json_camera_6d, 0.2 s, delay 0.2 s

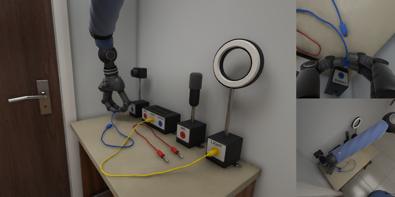R -140 58 815, 10 91 40, -85 -13 51, 7, tips 0 -15 158, 15 12 161, -15 18 161. Base. Camera 304, 2 -97 -23
{"arm": {"position": [-0.140, 0.058, 0.815], "rotation": [-0.520, 0.388, -0.761, -0.848, -0.132, 0.512], "gripper": 0.007, "thumb": [0.000, -0.015, 0.158], "index": [0.015, 0.012, 0.161], "middle": [-0.015, 0.018, 0.161]}, "base": [0.000, 0.000, 0.000]}

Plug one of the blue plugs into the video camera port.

{"arm": {"position": [-0.140, 0.063, 0.841], "rotation": [-0.726, 0.209, -0.655, -0.687, -0.219, 0.693], "gripper": 0.000, "thumb": [0.000, 0.000, 0.149], "index": [0.015, -0.002, 0.153], "middle": [-0.015, 0.003, 0.153]}, "base": [0.000, 0.000, 0.000]}
